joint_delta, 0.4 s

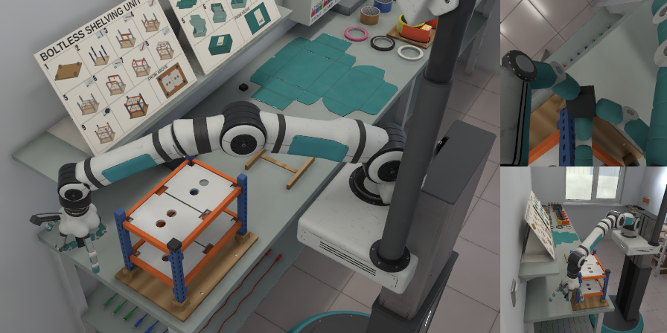R joints -41 67 47 -7 59 138, 654 480 168, 17 0 -98, -5 -100 -1, 24, tips 0 -20 132, 90 -29 145, 12 16 132, -13 18 132, -89 -29 145. Torso joints 824. Base. Camera -273 1051 1417, 41 -59 -70, -82 -57 1

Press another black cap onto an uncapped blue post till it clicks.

R496442496561594345485t500504498i500500500m498498498r502494497l499500500 B500500500
